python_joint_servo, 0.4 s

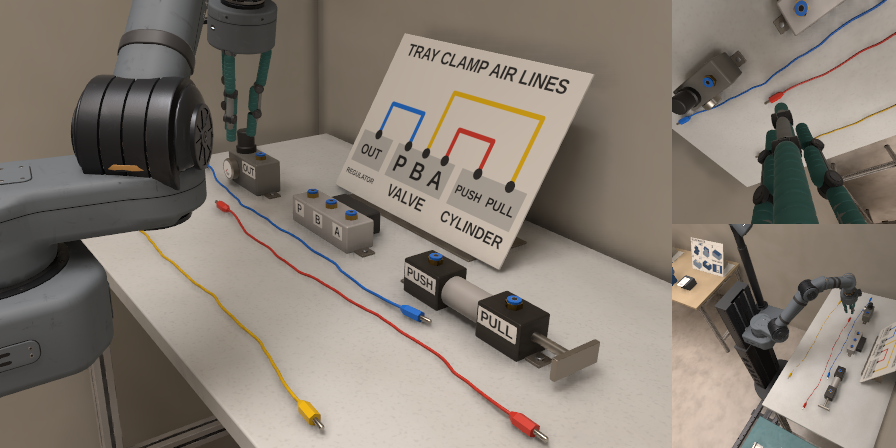R joints 10 -60 38 71 -12 73 18, 498 364 1007, 0 20 -98, 14 -97 -20, 28. Torso joints 758. Camera -9 -689 1334, 51 77 -39, 84 -55 0
arm.servo_j([0.178, -1.044, 0.666, 1.239, -0.211, 1.277, 0.314])
arm.gripper.move(0.028)
torso.move(0.758)

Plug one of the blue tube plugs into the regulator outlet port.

arm.servo_j([0.107, -1.010, 0.848, 1.047, -0.072, 1.132, 0.432])
